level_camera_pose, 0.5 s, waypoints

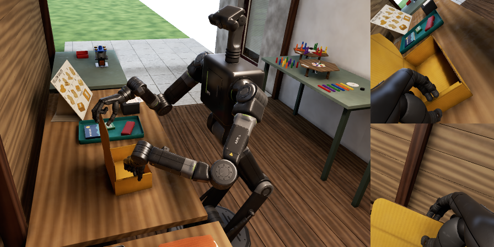R -320 628 1123, -25 82 -52, -81 -47 -35, 33, tips 15 23 124, 24 71 125, 6 70 125, -10 40 66, -21 39 60. L -163 830 1019, -2 100 2, 44 2 -90, 20, tips 15 -29 125, 24 -64 125, 7 -65 125, -10 -40 66, -21 -39 59. Base. Camera 1728, 2 48 87, 100 -5 0
R420657531475582448419453465033t500500500i500500500m500500500r500500500l500500500 L459708505498600502544502410020t500500500i500500500m500500500r500500500l500500500 B500500500

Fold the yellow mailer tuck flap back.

R420658530475582448419453465017t500510500i500493500m500491500l501500500 L460711504499600500544500410025i500489503m500501500
